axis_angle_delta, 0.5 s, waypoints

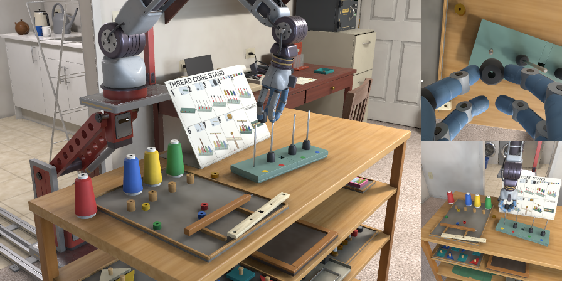R 811 26 197, -20 -4 -98, -18 98 0, 22, tips 19 -18 147, 18 20 147, -18 11 144, -18 -11 144. Base. Camera 1521 -1093 564, -61 73 -32, 77 64 0

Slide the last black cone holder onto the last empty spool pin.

position: -1.6 -0.4 -0.5; rotation: -0.99 0.13 0.00 0.7; gripper: 0.7; thumb: 0.0 0.6 -0.2; index: 0.0 -0.9 -0.3; middle: 0.0 0.0 0.1; ring: 0.0 0.0 0.1
base: 0.0 0.0 0.0
